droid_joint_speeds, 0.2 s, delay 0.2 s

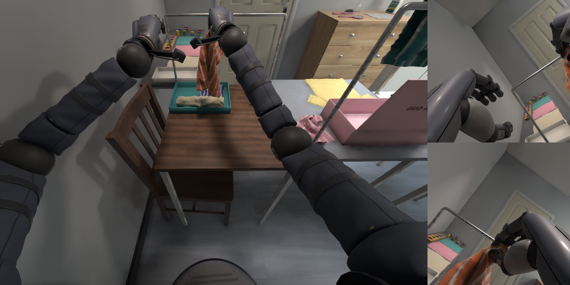R joints 69 0 -27 60 -6 -35 30, 844 -50 1166, 82 12 -56, 55 8 83, 0, tips 15 43 122, 20 57 124, 4 58 124, -13 59 121, -28 56 109. L joints 74 29 -58 91 0 -53 62, 759 122 1162, 83 -5 -56, -56 4 -83, 44, tips 15 -17 124, 21 -77 125, 4 -77 126, -13 -77 122, -27 -79 109. Torso joints 637. Base. Head -4 48. Camera 129 -5 1347, 67 -5 -74, -7 -100 0

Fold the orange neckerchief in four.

[0.00, 0.00, 0.00, -0.01, 0.00, 0.00, 0.00, 1.00, 0.000, 0.000, 0.000, 0.000, 0.000, 0.000, 0.000, 0.000, 0.000, 0.000, 0.000, 0.000, 0.000, 0.000, 0.000, -0.40, -0.26, 0.65, -0.01, -0.08, 0.00, -0.59, 0.54, 0.000, 0.000, 0.000, 0.000, 0.000, 0.000, 0.000, 0.000, 0.000, 0.000, 0.000, 0.000, 0.000, 0.000, 0.000, -0.001, 0.000, 0.000, 0.00, 0.00, 0.00]
